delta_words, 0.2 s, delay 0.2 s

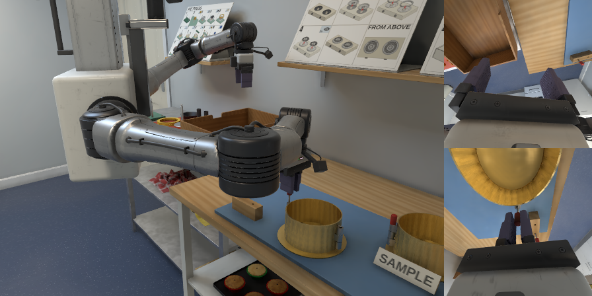R 170 400 829, -2 100 2, -78 0 -63, 12. L 76 198 1297, 0 100 0, 14 0 -99, 94. Base. Camera 531, -1 33 94, 100 2 0

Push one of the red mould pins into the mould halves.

R down 25 tipaway 0 close 12 L right 0 B500500500
